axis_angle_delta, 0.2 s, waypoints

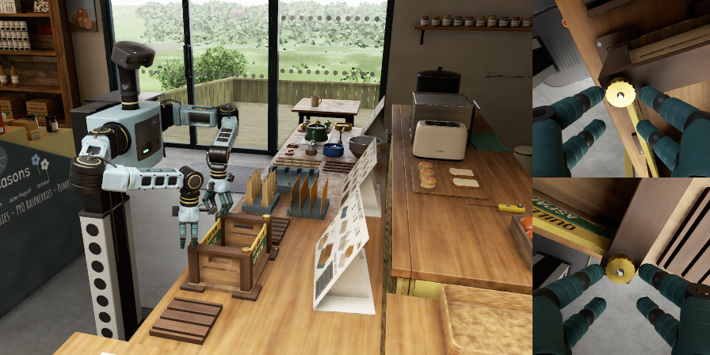R 384 -295 951, -8 -4 -100, 42 -91 0, 31, tips 18 -24 131, 19 23 131, -19 23 131, -19 -23 131. L 400 -45 950, -3 -8 -100, 94 -34 0, 31, tips 19 24 131, 19 -23 131, -19 -23 131, -19 24 131. Base. Camera 949 -1544 1676, -22 91 -35, 97 24 0

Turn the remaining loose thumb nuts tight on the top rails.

right position: 0.8 -0.8 0.0; rotation: 0.00 0.00 1.00 38.5; thumb: 0.0 0.0 0.0; index: 0.0 0.0 0.0; middle: 0.0 0.0 0.0; ring: 0.0 0.0 0.0
left position: 1.2 0.0 -0.1; rotation: 0.00 0.00 1.00 38.0; gripper: 3.1; thumb: 0.0 0.0 0.0; index: 0.0 0.0 0.0; middle: 0.0 0.0 0.0; ring: 0.0 0.0 0.0
base: 0.0 0.0 0.0
